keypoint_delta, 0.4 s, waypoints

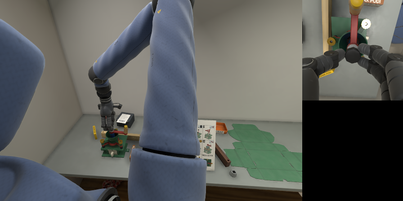R -251 577 669, 0 100 1, -7 1 -100, 24, tips 0 -26 176, 15 20 178, -15 21 178. Base. Camera 798, 0 51 86, 100 1 0

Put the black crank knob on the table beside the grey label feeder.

R500485499498499485500499516t500511496i500492497m500490497 B500500500
